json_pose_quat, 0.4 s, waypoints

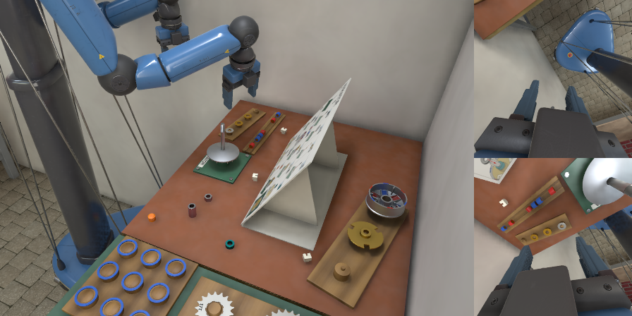R 476 -4 159, -4 26 -96, -76 -63 -14, 78. L 251 180 175, 2 0 -100, -86 -50 -1, 49. Base. Camera 524 -982 704, -4 78 -62, 100 6 1
{"right": {"position": [0.476, -0.004, 0.159], "rotation": [0.113, -0.901, 0.412, 0.074], "gripper": 0.078}, "left": {"position": [0.251, 0.180, 0.175], "rotation": [0.003, -0.867, 0.499, -0.007], "gripper": 0.049}, "base": [0.000, 0.000, 0.000]}

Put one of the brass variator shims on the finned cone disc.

{"right": {"position": [0.471, 0.043, 0.108], "rotation": [0.123, -0.829, 0.531, 0.125], "gripper": 0.070}}
